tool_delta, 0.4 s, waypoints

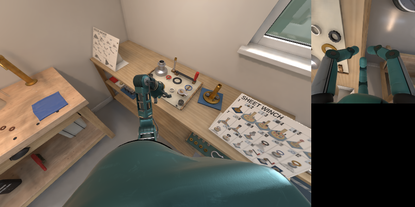R 6 569 433, 3 98 17, -90 10 -41, 23, tips 0 -20 153, 17 10 152, -17 10 152. Base. Camera 704, 0 83 56, 100 0 0

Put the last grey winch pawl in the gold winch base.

R547404543507504553501t500500500i501500500m500500500
